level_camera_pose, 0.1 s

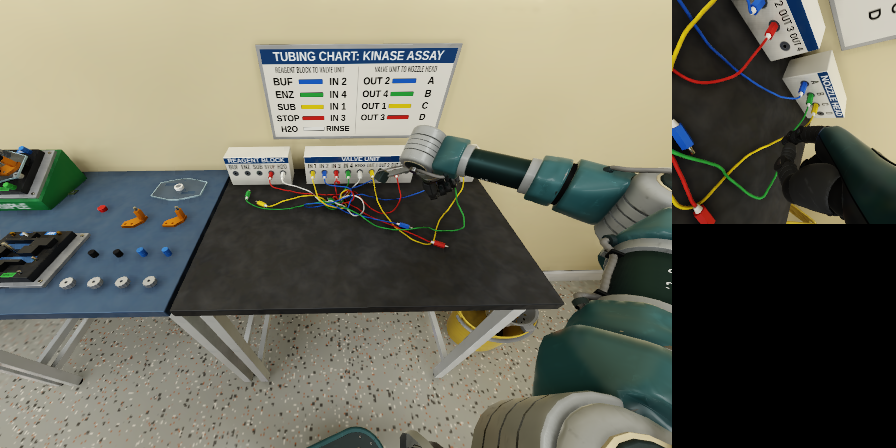R 278 430 482, 49 83 -26, 28 13 95, 0, tips 33 78 94, 29 110 122, 5 40 64, -10 37 59, -22 37 54. Base. Head -20 46. Camera 536, 0 72 69, 100 0 0
R569607371549583474528513595000t500500500i500500500m500500500r500500500l500500500 B500500500 E500500

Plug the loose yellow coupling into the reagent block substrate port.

R576608381563574478518513597000t500500501r500500501
